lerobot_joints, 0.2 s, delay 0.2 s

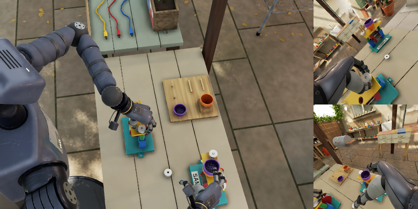R joints 16 80 -28 116 -84 27 -140, 500 -263 303, 7 76 -64, 100 -9 0, 96, tips 15 -12 123, 21 106 124, 4 106 125, -13 107 122, -28 104 102. L joints 62 37 -89 125 30 -71 64, 423 33 177, 0 0 -100, -87 49 0, 26, tips 15 -25 124, 24 -65 125, 7 -66 126, -10 -40 66, -22 -39 59. Torso joints 791. Base. Camera 189 -553 1403, 23 46 -86, 91 -41 2
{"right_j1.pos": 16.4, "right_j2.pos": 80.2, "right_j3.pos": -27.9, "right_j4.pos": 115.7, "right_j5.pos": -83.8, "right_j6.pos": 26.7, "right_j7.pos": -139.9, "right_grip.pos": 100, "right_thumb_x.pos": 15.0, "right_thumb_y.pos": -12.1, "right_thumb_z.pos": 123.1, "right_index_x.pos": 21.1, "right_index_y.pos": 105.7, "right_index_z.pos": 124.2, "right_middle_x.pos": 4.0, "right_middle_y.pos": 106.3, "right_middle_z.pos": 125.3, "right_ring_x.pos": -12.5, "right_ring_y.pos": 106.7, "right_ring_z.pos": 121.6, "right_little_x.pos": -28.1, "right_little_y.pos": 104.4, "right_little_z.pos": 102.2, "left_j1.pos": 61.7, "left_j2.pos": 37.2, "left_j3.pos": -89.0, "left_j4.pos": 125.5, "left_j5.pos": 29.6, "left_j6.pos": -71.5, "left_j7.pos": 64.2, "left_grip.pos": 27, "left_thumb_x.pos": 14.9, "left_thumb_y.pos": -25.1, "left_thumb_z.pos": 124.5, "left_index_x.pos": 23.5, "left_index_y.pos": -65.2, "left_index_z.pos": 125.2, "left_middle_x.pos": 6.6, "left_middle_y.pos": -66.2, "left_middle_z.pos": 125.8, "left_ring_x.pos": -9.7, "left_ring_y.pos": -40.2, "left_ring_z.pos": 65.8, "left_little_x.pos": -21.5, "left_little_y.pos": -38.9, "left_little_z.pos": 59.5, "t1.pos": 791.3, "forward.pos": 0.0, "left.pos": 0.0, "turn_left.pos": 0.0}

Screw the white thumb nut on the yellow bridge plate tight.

{"right_j1.pos": 16.3, "right_j2.pos": 80.1, "right_j3.pos": -27.9, "right_j4.pos": 115.5, "right_j5.pos": -83.5, "right_j6.pos": 26.7, "right_j7.pos": -140.3, "right_grip.pos": 100, "right_thumb_x.pos": 14.9, "right_thumb_y.pos": -12.0, "right_thumb_z.pos": 123.1, "right_index_x.pos": 21.1, "right_index_y.pos": 105.6, "right_index_z.pos": 124.3, "right_middle_x.pos": 3.9, "right_middle_y.pos": 106.3, "right_middle_z.pos": 125.3, "right_ring_x.pos": -12.6, "right_ring_y.pos": 106.7, "right_ring_z.pos": 121.6, "right_little_x.pos": -28.2, "right_little_y.pos": 104.3, "right_little_z.pos": 102.2, "left_j1.pos": 73.6, "left_j2.pos": 41.5, "left_j3.pos": -97.8, "left_j4.pos": 117.0, "left_j5.pos": 62.3, "left_j6.pos": -43.1, "left_j7.pos": 13.5, "left_grip.pos": 7, "left_thumb_x.pos": 15.2, "left_thumb_y.pos": -46.2, "left_thumb_z.pos": 118.8, "left_index_x.pos": 22.5, "left_index_y.pos": -56.2, "left_index_z.pos": 123.2, "left_middle_x.pos": 6.4, "left_middle_y.pos": -57.7, "left_middle_z.pos": 121.8, "left_ring_x.pos": -9.7, "left_ring_y.pos": -40.2, "left_ring_z.pos": 60.6, "left_little_x.pos": -20.0, "left_little_y.pos": -38.9, "left_little_z.pos": 54.7, "t1.pos": 791.3, "forward.pos": 0.2, "left.pos": 0.0, "turn_left.pos": 0.0}
